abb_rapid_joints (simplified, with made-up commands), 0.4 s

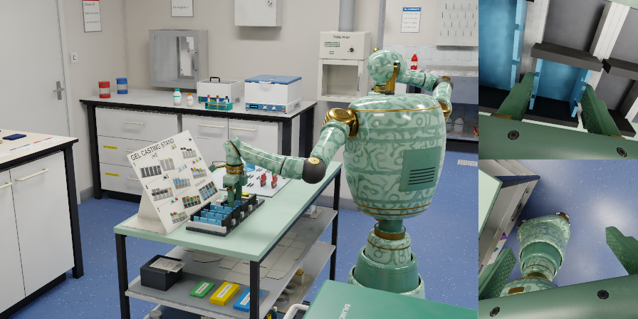R joints 119 51 -90 115 -113 123 -156, 409 -216 237, 0 0 -100, 0 -100 0, 110. L joints 125 141 -97 98 117 -129 46, 56 675 48, 0 -1 -100, 69 -73 1, 55. Torso joints 328. Base. Camera -1635 1361 741, 89 -37 -28, -38 -92 0
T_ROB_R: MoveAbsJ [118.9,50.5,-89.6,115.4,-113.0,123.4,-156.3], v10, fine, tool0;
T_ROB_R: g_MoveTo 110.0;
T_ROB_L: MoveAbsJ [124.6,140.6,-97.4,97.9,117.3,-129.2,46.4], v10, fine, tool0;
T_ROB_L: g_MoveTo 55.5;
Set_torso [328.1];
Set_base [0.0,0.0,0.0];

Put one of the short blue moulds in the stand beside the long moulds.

T_ROB_L: MoveAbsJ [124.5,140.5,-97.4,97.9,117.4,-129.3,46.5], v10, fine, tool0;
T_ROB_L: g_MoveTo 70.5;
